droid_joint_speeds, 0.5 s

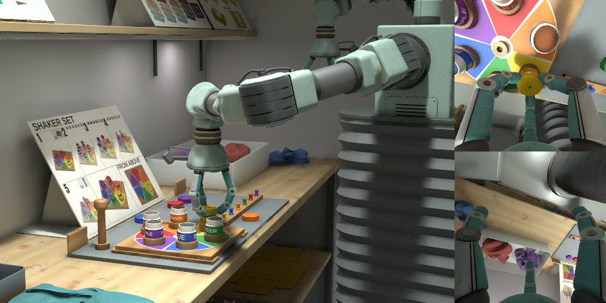R joints -27 133 28 114 -81 84 105, 408 -325 306, 0 0 -100, 0 100 0, 142, tips 0 -82 147, 71 41 147, -71 41 147. L joints 61 72 -71 115 -134 103 -24, 395 393 75, 0 0 -100, 84 -55 0, 34, tips 0 24 145, 22 -13 145, -23 -13 145. Torso joints 398. Base. Camera -368 1642 447, 49 -86 -16, -87 -50 0

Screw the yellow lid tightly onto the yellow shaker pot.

[0.00, 0.00, 0.00, 0.00, 0.00, 0.00, 0.00, 0.00, 0.000, 0.000, 0.000, 0.000, 0.000, 0.000, 0.000, 0.000, 0.000, 0.21, 0.01, -0.27, 0.02, 0.07, -0.11, -2.09, 0.86, 0.000, -0.002, -0.001, -0.002, 0.000, -0.002, 0.002, 0.000, -0.002, 0.000, 0.000, 0.000, 0.000]
